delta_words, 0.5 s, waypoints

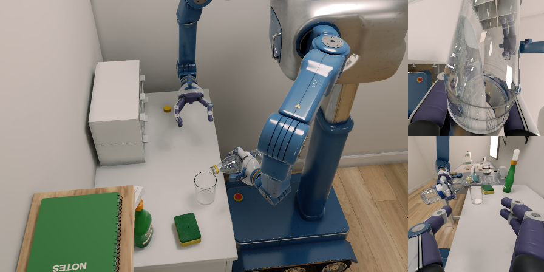R -33 977 1045, 16 22 -96, -99 0 -16, 90, tips 0 -54 146, 12 53 146, -12 53 147. L 90 1032 921, -49 31 82, 1 -93 36, 0, tips 0 6 142, 12 2 142, -12 1 142. Camera 1124, 0 71 70, 100 0 0

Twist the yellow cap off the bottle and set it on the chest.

R right 0 open 1t500499499i500501500m500501500 L right 3 up 9 away 2 tipaway 4 tipright 8t500473482i500517490m500519489
